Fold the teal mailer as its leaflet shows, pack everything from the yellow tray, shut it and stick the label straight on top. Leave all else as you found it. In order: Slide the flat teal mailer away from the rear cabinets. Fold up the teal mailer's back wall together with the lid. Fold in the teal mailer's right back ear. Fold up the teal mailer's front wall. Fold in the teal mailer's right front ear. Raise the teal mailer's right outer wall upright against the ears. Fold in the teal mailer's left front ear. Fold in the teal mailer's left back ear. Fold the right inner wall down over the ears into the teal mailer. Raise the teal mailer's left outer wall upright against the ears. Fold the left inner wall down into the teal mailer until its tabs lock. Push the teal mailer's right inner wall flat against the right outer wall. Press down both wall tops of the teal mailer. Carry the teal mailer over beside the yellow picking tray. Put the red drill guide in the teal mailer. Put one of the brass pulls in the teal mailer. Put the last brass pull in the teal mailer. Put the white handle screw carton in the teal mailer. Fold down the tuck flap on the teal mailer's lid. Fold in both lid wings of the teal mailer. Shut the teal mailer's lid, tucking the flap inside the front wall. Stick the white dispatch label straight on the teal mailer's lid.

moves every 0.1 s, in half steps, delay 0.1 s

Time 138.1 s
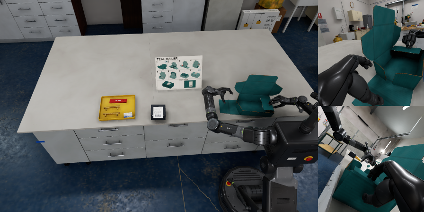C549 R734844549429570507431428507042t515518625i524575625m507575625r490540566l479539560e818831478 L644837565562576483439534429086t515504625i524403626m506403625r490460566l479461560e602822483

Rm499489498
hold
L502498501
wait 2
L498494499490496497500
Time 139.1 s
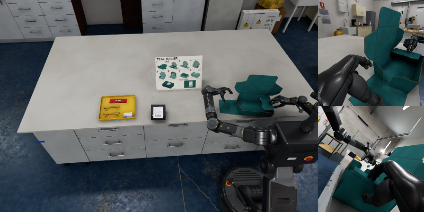C549 R734844549429570507431428507042t515518625i524575625m506575625r490540566l479539560e818831478 L643834564566571475443526422086t515504625i524403626m506403625r490460566l479461560e601821483

Ri501499499m499489497 L500496500496498499500
hold
hold
hold
L514502496493492489500
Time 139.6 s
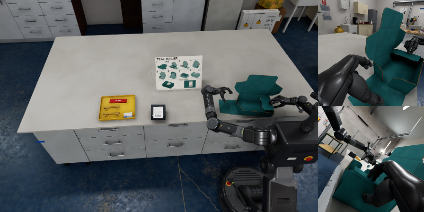C549 R734844549429570507431428507042t515518625i524575625m506575625r490540566l479539560e818831478 L643834564567570474444524421086t515504625i524403626m506403625r490460566l479461560e601820483

Ri499500501 L528506492486482479500e494526471
L537510490480476471500e494536460
Rm500490498 L537508490480476471500
L537508490480476471500
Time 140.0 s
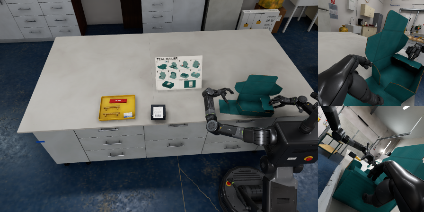C549 R734844549429570507431428506042t515518625i524575625m506575625r490540566l479539560e818831478 L648834563576560476455523414086t515504625i524403626m506403625r490460566l479461560e600824479

L537508490480476471500
L537508490480476471500
L538508491480476471500
L541508490481478473500
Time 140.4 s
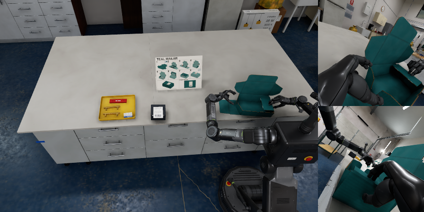C549 R734844549429570507431428507043t515518625i524576626m506576625r490540566l479539560e818831478 L655835561590540482474518405086t515504625i524403626m506403625r490460566l479461560e600832471

Ri500499500 L543510490484482476500
Rm499489499 L555516490490488486500
L565518493
L549522497
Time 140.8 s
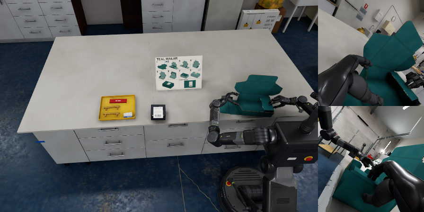C549 R734844549429570507431428507043t515518625i524576626m506576625r490540566l479539560e818831478 L664837559597524491488510401086t515504625i524403626m506403625r490460566l479461560e602838464

Ri500498500 L521524498t500498500i500501500m500503500
L502520501t500493500i500507500m500508500
L499514502t498489500i500510500m500512500
Ri499498499m500489497 L499514502t496489499i500510499m499511500
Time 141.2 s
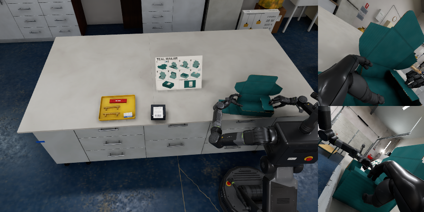C549 R734844549429570507431428507043t515518625i524575626m506576626r490540566l479539560e818831478 L670841559597524491489510401082t519502625i524405626m507405625r490460566l479461560e605841464

L500514500t496495500i500501500m499503500
L500514500t497484499i499507500m499508499r500500497l500500498
Rm500492498 L500514500t498473496i499514499m498514498l501500497
Ri501500500 L500516500t498474496i499515499m498515498r500500497
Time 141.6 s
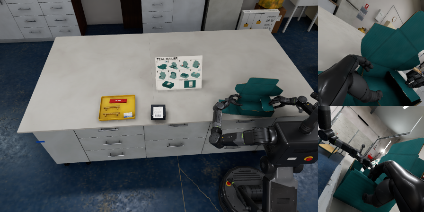C549 R734844549429570507430429507041t515518625i523574625m506573625r490540566l479539560e818831478 L670842559597524492489511401061t519489625i524413626m508414625r490460566l479461560e606841464

Ri501501501m500495499 L500516500t499488498i500508499m498508499r500500497l501499497
Rm500496499 L501518498t498505501i500498500m498501500r500500497
Ri500501500m500497499 L501520498t498513503i500495501m498498501r500500497l500500498
Lt497515502i500494501m497497501r500500497l500500498
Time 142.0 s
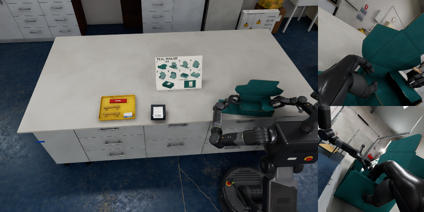C549 R734845549429570507430429507040t515518625i524575626m506571624r490540566l479539560e818831478 L670842559597524492489512401027t518467622i523427625m509423624r490460561l479460556e606842464

Rm500498500 Lt496515502i500495500m497497501l500500498
Rm500498500 Lt495514501i501496500m497497501r500499498l500499498
Rm500499500 Lt495513501m497497501r500498500l500499500
Rm500499500 Lt494513500i500498500r500499501l500500501
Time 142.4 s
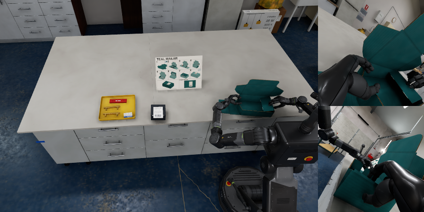C549 R734845549430571507430429507041t515518625i524575625m506572625r490540566l479539560e818831478 L669842560597524492489512401040t521475624i523420625m509420625r490460559l479460553e606842464

Rm500499500 Lt494512501i500498500m497497500r500500503l500501502
Rm500499500 Lr500501503l501501503
Rm500499500 Lt493511501r500500503
Rm500499501 Lr500500502
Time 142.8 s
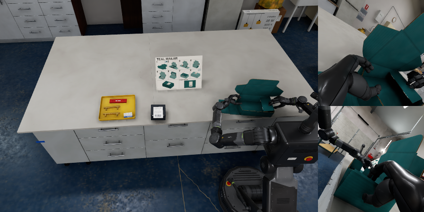C549 R734845549430571507430429507042t515518625i524575625m506574625r490540566l479539560e818831478 L669842560597524492489511401046t522479624i524417625m509419625r490459561l478460555e606841464

Rm500499501 Lt493510500r500500502l500500502
hold
Rm500499500
R496504499499502491500t500503499m500498499 Li500499500
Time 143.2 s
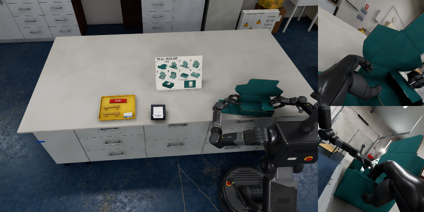C549 R734845549430571507430429507042t515518625i524576625m506575626r490540566l479539560e818831478 L669842560597524492489511401046t522479624i524417625m509418625r490459564l479461558e606841464

R485506495496504478500t500509499i500497500m500495499r500501499l500501499 Lr500500501
R479510493496504465500m500495499r500501498l500501498
R485514495495502461500
R492516498496500467500
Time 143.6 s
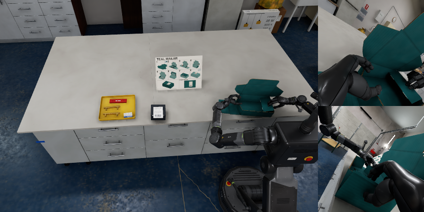C549 R732845548438578507422438509037t514522624i524574625m506574625r490540565l478540559e820827480 L669842560597524492489511401047t522479624i524417625m509418625r490459564l479461558e606841464

R496516499t502504500r500500499l501500499 Lt493510500
hold
R498514499499500497500t503503500i499498500
R498518499
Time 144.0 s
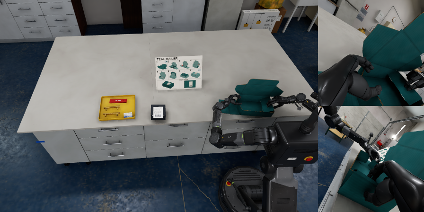C549 R732846548450586506414449510035t514524624i524574625m506574625r490541563l479540557e821822483 L669842560597524492489511401047t522479624i524416625m509418625r490459565l479460558e606841464

R498528499499498497500
R500538500
R498546499
R498546499497498495500
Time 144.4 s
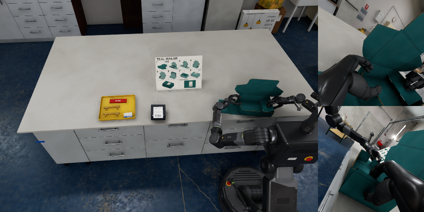C549 R732848548450586506414449509037t515524624i523576625m506575625r490540563l479540557e821823483 L669842560597524492489511401047t522479624i524416625m509418625r490459565l479460558e606841464

R496548499494498486500
R496548499491498474500
R498548499491498462500
R501550498488500457500
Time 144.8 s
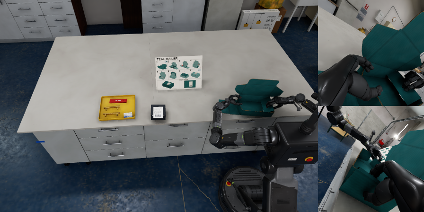C549 R732849548454589507412454509038t516524624i523577626m507577625r490541561l479540557e820822484 L670842559597524492489511401050t524482624i524416625m509417625r490459565l479460558e606841464

R503550499488500457500t499502499
R503550497490500465500
R507550498491498476500
R509548497
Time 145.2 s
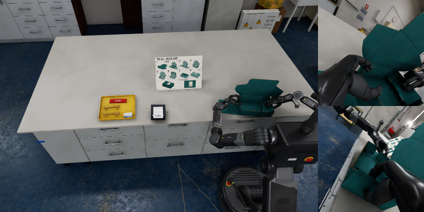C549 R732849548474596506404473510039t516525624i523579625m507580625r490540559l479540557e819815490 L669842559597524492489511401051t524482624i524416625m509416625r490459565l479460558e607841464

hold
hold
R509536497493498496500t500501500i500496500m500495500r500500502
R509524497493498502500t500501500i500499500m500499500r500500501 Lt491494500i500511500m498513500l500500501
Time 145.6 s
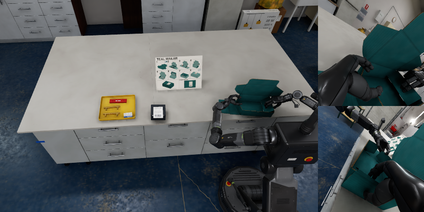C549 R732849548475597505404475510040t516525624i523579625m506580625r490541559l479540557e819815491 L669842559597524492489511401051t524483624i524416625m509416625r490459565l479460558e606842464

R507510498494498506500t500499500i500501500m500501500 L506522500500502500500t492486498i499516499m497517499r500500499l500500499
R507500498496500507500t500498500i500501500m500502500 L504524499502500501500t493476495i499519498m497519497r500500497l500500498
R504498499496500505500i500501500 L504522499504500501500t495473492i499515497m497518496
L503522499502500501500i499511497m497516495r500500497l501499498
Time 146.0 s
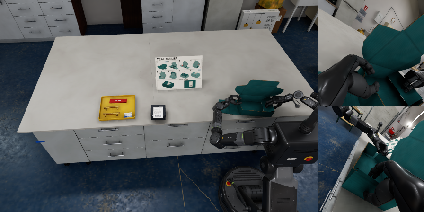C549 R732849548470595504405470510043t516524624i523582626m506582625r490541560l479540557e820816489 L670843560597524493489514402019t519465622i523434624m509428624r490459563l478460557e607842464

L502520501502502501500t499489496i499507498m497514496r500500497l501499498
R500500500 L500522500500502500500t498501501i500502500m497509498l501499498
L500522500500500500500t497523507i502491503m499498502r500500502l500500502
Ri500498500r500500499 L500522500500500500500t498522507m499496503
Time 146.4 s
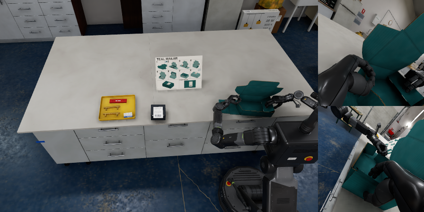C549 R732848548470595503405469510045t516523624i523583625m506583625r491541560l479540557e820816489 L670843561597523493489518402001t517454618i522441623m509434623r491459560l479459554e609844464

L500522500499500502500t498521506i501492502
Rm500499500 L503524497499502502500t496519504m498498502r499500502l500500502
Ri500498500 Lt495519503m497498501r499500502
Rm501499499 L509522492t494519502r500500502
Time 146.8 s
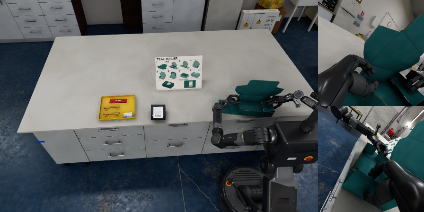C549 R732848548470595503405470510044t516523624i523582625m506583625r491541560l479540557e820816489 L669843562597523494489521403020t519466623i524432625m509431626r490459563l479460558e610844465

Lt493517501m496500500r500500502l500501501
Lt493515500m496501500
Rm500499500 L505522497t495506499m495503499
Lt498500499m495504499
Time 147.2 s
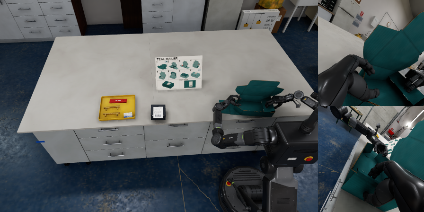C549 R732848547470595503405470510045t516522624i523582625m507582624r491541560l479540557e820816489 L670844561597524494489522403041t512485625i524432625m509428626r490459566l478461559e611844464

R499500502 L499500502500500500500t500497500m494505499
Rm499499501 Lt501495500m494505499
Lt502492500m495505499
Lt503492500m497504499
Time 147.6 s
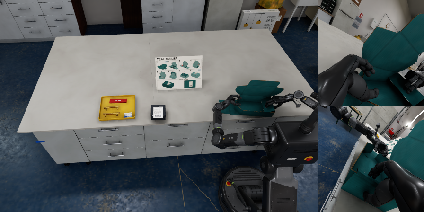C549 R732848547470595503405470510045t516522624i523582625m507582625r491541560l479540557e820816489 L670842561597523495489524404036t512482625i524432625m505431625r490459566l478461559e611845464

hold
Rt500501500 L500512500
Lt501498500
Rt501502500 L500514500
R502502501 L501528498491500501500m499503500
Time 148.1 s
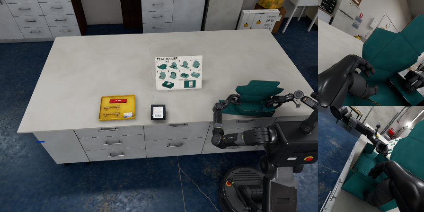C549 R732848547470595503405470510045t516522624i523582625m506582626r491541560l479540557e820816489 L670842561597523495489524404029t515475625i524432625m504432625r490459566l478461559e611845464

Rm500499499 L501542496487500502500
R502502501502500501500 L503544497
L503542499492502504500m498503500
Rt500501499 Lm497504499
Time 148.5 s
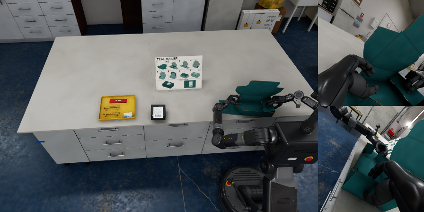C549 R733848547470595503405469510044t516523624i523582626m506582625r491541560l479540557e820816489 L670843561597523495490523403028t515474625i524432625m507431626r490459566l478461559e611845464

hold
Lm496506499
Lt500501500
Rm501500500 Lm495507499
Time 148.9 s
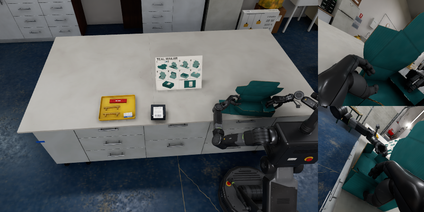C549 R733848547469595504405469509043t516523623i523582626m506582625r491541560l479540557e820816488 L670844561597523495489524404029t515474625i524432625m509430626r490459566l478461559e612845464

R503506503497498501500i501498500
R511514504498498506500t499500500 Lt499501499m494508498
R514524502498498508500m500500501
R511532504t500499501i500497500 Lm494508498
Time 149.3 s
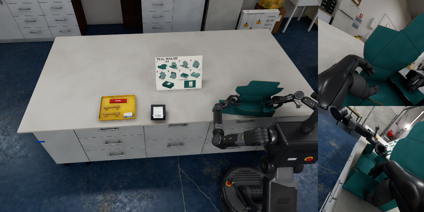C549 R733849547466594503406466508044t516524623i524583626m507583625r490541559l479540557e820817488 L670844561597523495489525404029t515475624i524432625m509430626r490459566l478461559e612845464

R506540502497498497500
R501546503495500488500m499498500 L505534504
R499546502491500481500 Lm494510497
R499546502491500476500i499497500r500497503 Lt500499501
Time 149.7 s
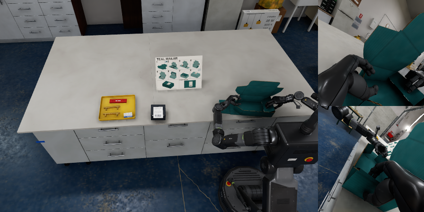C549 R733849547469595505405468507045t516523624i524582626m506582626r490543556l479540557e820817488 L670844561597523495489525404030t514475624i524432625m508430626r490459566l478461559e612845465

R499544502490500480500r500497505
Rr500497505 Lm494509498
Rr500497506 Lm494509498
hold
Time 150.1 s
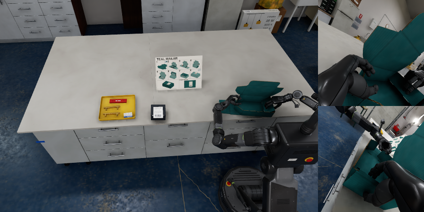C549 R733850547478597505403477508044t516523624i523582625m506582625r490541554l479540557e819814491 L670843561597523495489525404028t515475625i524432625m507431625r490459566l478461559e612845465

R504542499r500498507
hold
Rm501499499r500499508
Rr500499509 L501538503480500504500m496509499
L503536503472500504500
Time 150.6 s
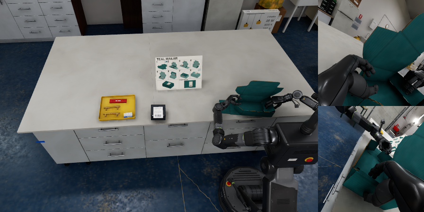C549 R733850547478597505403477508044t516523624i523582626m507582625r490540554l479540557e819814491 L670843561597523495489525404028t515474625i524432625m506432625r490459566l478461559e612845465

Ri499497500r500499510 L503534503465502506500m496508499
Rr500499511 L501536503463502505500t500502500i500498500m495506499
L501536503465502506500t500507500i500493500m494499499
Rr500499512 L500536500465500506500t500513500i500488500m493490499
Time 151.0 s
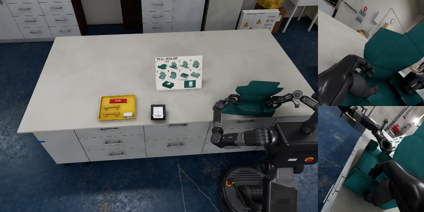C549 R733850547478597505403477508044t516523624i523582626m507582625r491540555l479540557e819814491 L670842561597523492489512401029t514475625i524431625m506433625r490459566l478461559e609842466

Rm499500501r500500512 L500536500465502506500t501516500i500484500m491482499
L500536500463502505500t501518500i500482500m490476500
Rr499501512 L504536501463502505500t500517499i500484500m488469499
Ri500496500m500499500r499502512 L506536502463502505500m487468499
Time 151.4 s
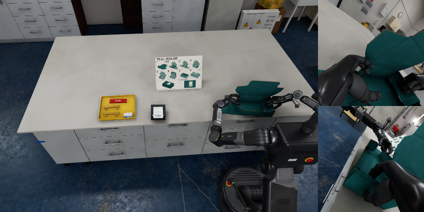C549 R733850547478597506403477508045t516523624i523583626m506583626r491539557l479540557e819814491 L669841561597524489489498401063t515494625i524411626m506422624r490459566l478461559e605839467

Rr499502512 L505538504463502503500t500506500m486469498
Ri500495500 L503538505461502505500m484472496r500501500
Rm500498500r500502512 L503538505461502505500m483474496
Rm500497499 L503538503463502505500m482474496
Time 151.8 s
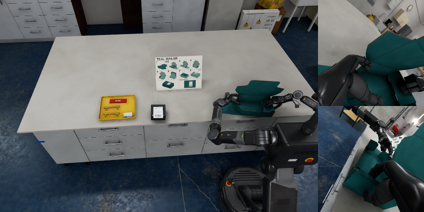C549 R733849547477597506403477508046t516523624i523583626m506583626r490540559l479540557e819814491 L670840560596523486489484402082t515503625i524404625m510409625r490460566l478461559e602835469

Ri500494499 L502540501m481475496
L501540496482502503500m479477495e488494492
Ri500494499 L502542494489502501500m477478495
Ri500494500 L500542494493502502500
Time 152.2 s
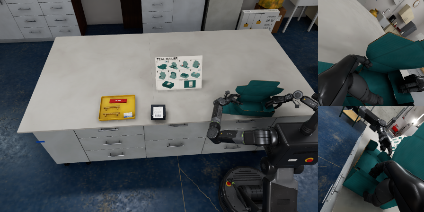C549 R733849547477597506403477508045t516523624i523582625m506583625r491540559l479540557e819815491 L670839559596523485490479403085t515503625i524404625m512402625r490460566l478461559e601833470

L499540496493502502500m477482495r501500500
Ri500494500r499501511 L499538496491502501500m476484496
Rm500497500r499501510 L497538497489500501500m476487496
L497536497489500501500m477489497
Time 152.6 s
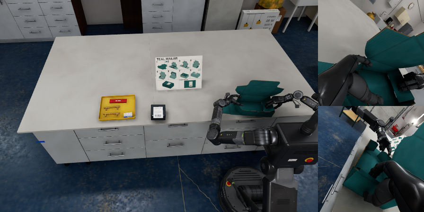C549 R733849547477597506403477508045t516523624i523582625m506582625r491540559l479540557e819815491 L670840558596524485489485402088t515503625i524404625m513396625r491460566l478461559e600834468

Rr499501510 L497536497491500501500m477492497
Ri500494500 L497534495491500501500m477494498
L495534494491500501500m477497499r499500500
L495532494m477500499
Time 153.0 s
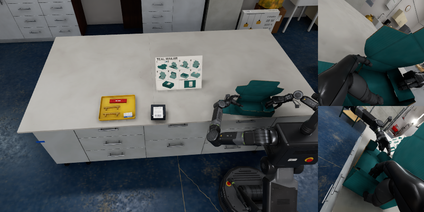C549 R733849547477597506403476508044t516523624i524582626m506582625r490540559l479540557e819815491 L670841556596524486489489401090t515503625i524404625m513393624r491460566l478461559e600835466

Ri499494500 L495530494489500501500m478503500
Rm500498499 L495530494489500501500m478507500
Rr500501509 Lm479510501
Ri500494499 L496528499487500502500m479513502
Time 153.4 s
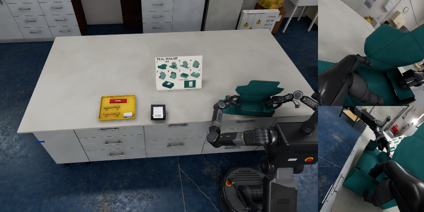C549 R733849547477597506403476508044t516523624i523582626m506582625r490540559l479540557e819815491 L670841555596523487489491401091t515503625i524404625m513391623r490460566l478461559e600836464

Lm480515502
Lm481516502
Rm500499500 Lm481517501
Lm482516501
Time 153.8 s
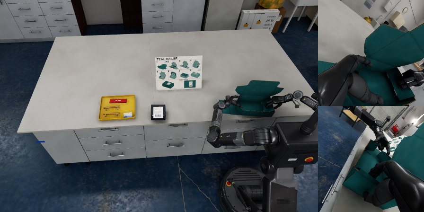C549 R733850547477597506403477508044t516523624i523581625m506582625r491540559l479540557e819815491 L670841555596523487489492401088t515503625i524404625m512397624r490460566l478461559e600836464

Lm483515501
Ri499494500 Lm484514501
Lm484514500
Rm500499501
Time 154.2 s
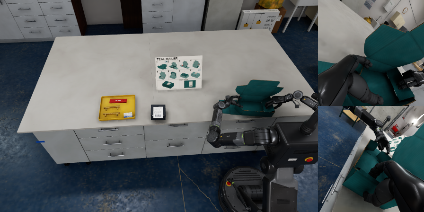C549 R733849547477597506403477508044t516523624i523582625m506582625r491540559l479540557e819814491 L670841555596523487489492401085t515503625i524404625m510403625r490460566l478461559e600836464

hold
L497532497
Rr499500509
L497534497489502503500m485510500
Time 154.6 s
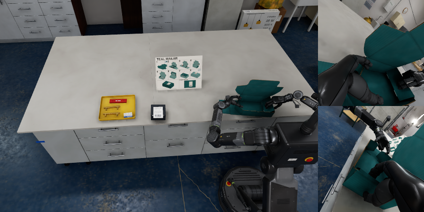C549 R733849547477597506403477508044t516523624i523581626m506582626r491540559l479540557e819814491 L670841555596523487489492401084t515503625i524404625m509405625r490460566l478461559e600836463

L497536495495502503500
Rr500500509 L497540495502500501500
Rm500500499 L497542495504500501500m485509500
R502540501489498496500t500499500i500496500m500501500 L497540497502500501500t500496500i500505500m494508500
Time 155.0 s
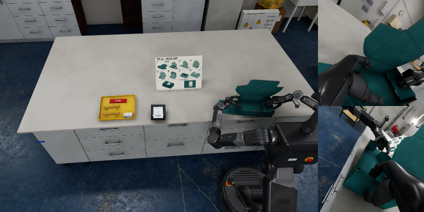C549 R733849547477597506403477508044t516523624i523581626m506582626r490540559l479540557e819814491 L670842555597523489489500401084t515503625i524404625m508405625r490460566l478461559e601838462

R504530501489498503500m500501500 L498540499m497506500
R504518501489498509500m500501500 L499538502i500505500m498505500
R505508504490498512500 L499534504t494496499i500503500
R503502503493498510500 L498532506m494506501
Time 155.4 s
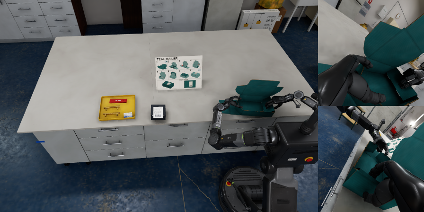C549 R733849547473596505404473508045t516522624i523581626m506583625r490540562l479540557e820815490 L670843555597523490489503401078t523500625i524409625m513405625r490460566l478461559e603840461

Ri500498500m500498500r500500506 L499532504t493500500m493501501
R499506504495500503500i500498499m500497500r500501503 L501532503t494490500i499505500m493507500r500499499
Ri500499499m500496500 Lt495479500i499509500m493512500r500500497l501500497
Rr500501502 Lt495478499i499510500m493512500
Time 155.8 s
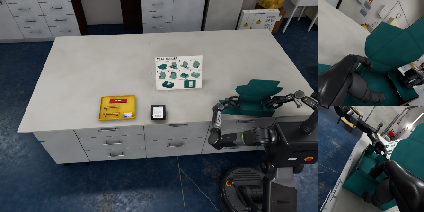C549 R734848547469595503405469508044t516522624i523580625m506581625r490540566l479540557e820816489 L669843556597523490489503401068t521494625i524414625m514408624r490460566l478461559e603840462

Rr500500501 L500530500t495489499i499503500r500500497
Ri500500501r500500499 L498530499t495502500i499497500m492506500r500500497l501499498
Rm500498500 Lt495508500i500494500m492504500l501499498
Ri500501501r500500498 Lt496510500i500494500m492503500r500500497l500500498
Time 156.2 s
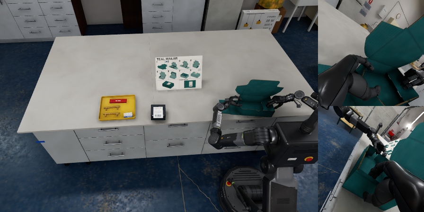C549 R734848547469595503405469508044t516522624i523581625m506580625r490540565l479540557e820816489 L670843556597523490489503401050t520480624i524420625m514411624r490460562l479460556e604841462

Ri500501500m500498500r500500498 Lt496509500i500494500m492503501l500500498
Rr500500498 Lt495508500m492503501r500499499
Rr500500498 Lt495507500i500495500m492503501l500500501
Ri500499500m500498500r500500497 Lt495506500r500499501
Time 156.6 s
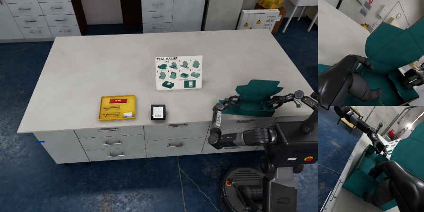C549 R733848547469595503405469508044t516522624i523582626m507580625r490541563l479540557e820816489 L669843557597523490489503401060t520487624i524417626m514408625r490460560l479460553e604840462

Ri500497500r500500497 Lt495506500i500495500r500500502l500500502
Rr500501496 Lr500500503l501500502
Lm492503501l501500502
Rr500500499 Lt494504500r500500502
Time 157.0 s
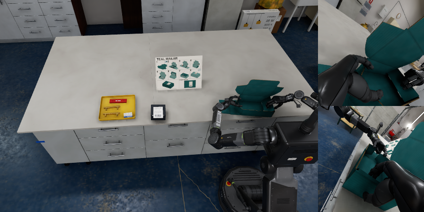C549 R734849547469595502405469508043t516522624i523580626m507579625r490541559l479540557e820816489 L669843557597523490489503401064t521491625i524415626m514408625r490459562l479460556e604840462

Ll500500502
R501506503t500501500i500498500m500498500r500499501 Lr500500501
R504520501
R504536499t500503499i500495499m500495499 Lr500500501
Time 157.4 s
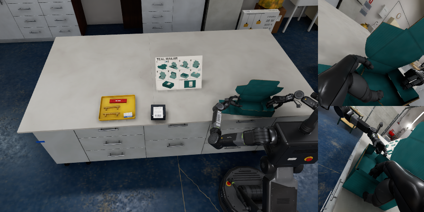C549 R734849547469595502405469508042t516522624i523579626m507579625r491541559l479540557e820816489 L669843557597523490489503401066t521492625i525414626m514408625r490459564l479460558e603840462

R504542499498500493500
R504544499496500486500t499499501i500499500m500499500r499499508l500499503
R503544499493500483500t499500501m500502500
R501542498491500482500t499501501i500502500r500499508
